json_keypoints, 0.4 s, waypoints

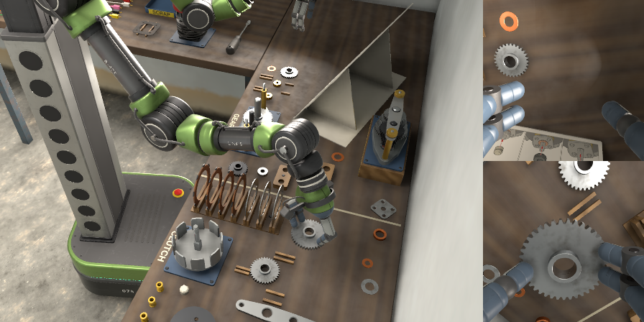R 634 -517 946, 0 0 -100, -68 73 1, 55, tips 0 -35 144, 12 38 147, -12 38 146. L 619 315 978, 0 0 -100, 42 91 0, 67, tips 0 43 145, 12 -42 147, -12 -42 147. Base. Camera 548 -1189 1863, -7 69 -72, 100 9 -1
{"right": {"points": [634.1, -517.9, 1066.3, 659.4, -544.9, 946.1, 608.0, -489.8, 946.5], "thumb": [0.0, -34.8, 143.8], "index": [11.5, 37.8, 146.5], "middle": [-11.5, 37.5, 146.4]}, "left": {"points": [618.9, 315.2, 1098.0, 637.3, 354.6, 978.0, 600.8, 275.5, 978.0], "thumb": [0.0, 42.6, 145.3], "index": [11.5, -41.7, 146.5], "middle": [-11.5, -41.7, 146.5]}, "base": [0.0, 0.0, 0.000]}

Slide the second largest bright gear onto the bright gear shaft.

{"right": {"points": [583.6, -350.3, 1113.8, 606.6, -367.4, 993.4, 556.9, -332.8, 994.2], "thumb": [0.0, -2.9, 132.8], "index": [11.5, 9.0, 139.2], "middle": [-11.5, 8.8, 139.0]}, "left": {"points": [618.5, 315.9, 1098.1, 637.1, 355.1, 978.0, 600.5, 275.8, 978.2], "thumb": [0.0, 43.2, 145.3], "index": [11.5, -41.6, 146.5], "middle": [-11.5, -41.6, 146.5]}, "base": [0.1, 0.0, 0.000]}
